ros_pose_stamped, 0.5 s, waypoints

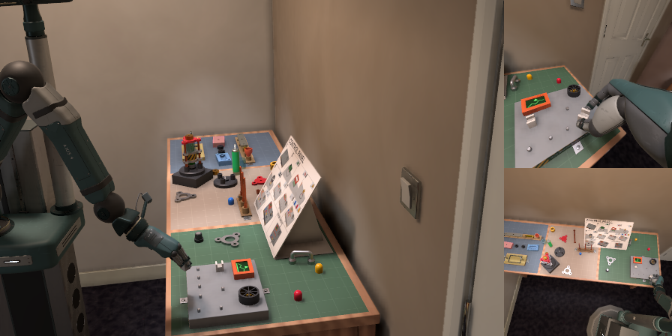R 90 520 126, -39 36 -84, 68 74 0, 6, tips 15 32 124, 15 63 125, 7 45 63. Base. Camera 1322 781 867, -93 -6 -36, -4 100 -4
pose: {position: {x: 0.0903, y: 0.5199, z: 0.1262}, orientation: {x: -0.349, y: -0.894, z: -0.102, w: 0.260}}
gripper: {position: 0.0061}
thumb: {thumb_x: 0.0152, thumb_y: 0.0325, thumb_z: 0.1237}
index: {index_x: 0.0153, index_y: 0.0626, index_z: 0.1251}
middle: {middle_x: 0.0069, middle_y: 0.0445, middle_z: 0.0633}
base: {forward: 0.0000, left: 0.0000, turn_left: 0.000}

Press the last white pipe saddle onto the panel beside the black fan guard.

pose: {position: {x: 0.0891, y: 0.5200, z: 0.1261}, orientation: {x: -0.349, y: -0.894, z: -0.102, w: 0.261}}
gripper: {position: 0.0000}
thumb: {thumb_x: 0.0190, thumb_y: 0.0630, thumb_z: 0.1099}
index: {index_x: 0.0213, index_y: 0.0323, index_z: 0.1110}
middle: {middle_x: 0.0069, middle_y: 0.0438, middle_z: 0.0638}
base: {forward: 0.0953, left: 0.0085, turn_left: 0.183}
